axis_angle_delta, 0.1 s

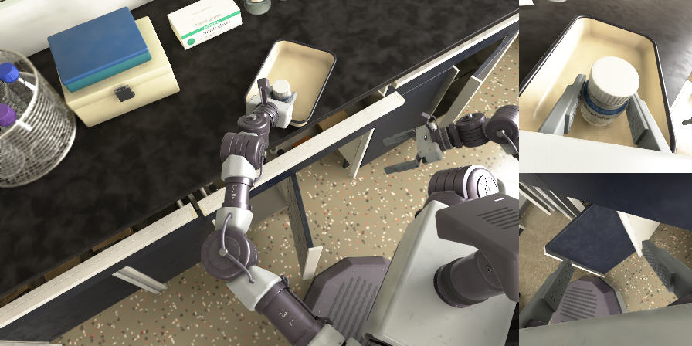R 225 -394 334, 72 41 -56, 33 -91 -26, 104. L 554 -351 489, 13 -88 -45, -99 -15 0, 55. Camera 242 215 1340, 26 -34 -90, -87 -49 -7

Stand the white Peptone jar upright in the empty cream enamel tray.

right position: 0.0 0.0 0.0; rotation: -0.72 -0.69 -0.08 0.1
left position: 0.0 0.0 -0.5; gripper: 4.5
